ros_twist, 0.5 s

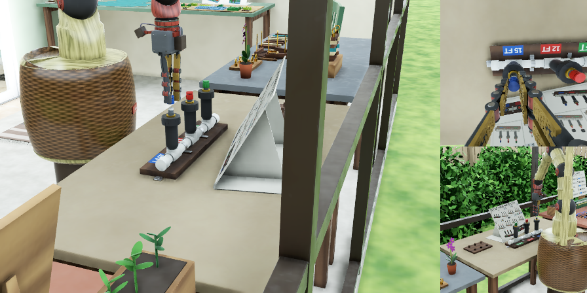R 408 -409 214, 0 0 -100, 27 96 0, 18. Base. Camera 667 -1770 633, -8 92 -38, 100 9 -1

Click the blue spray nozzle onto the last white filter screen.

twist: {linear: {x: 0.000, y: -0.001, z: -0.024}, angular: {x: 0.00, y: 0.00, z: 0.00}}
gripper: {position: 0.010}
cmd_vel: {linear: {x: 0.000, y: 0.000}, angular: {z: 0.000}}
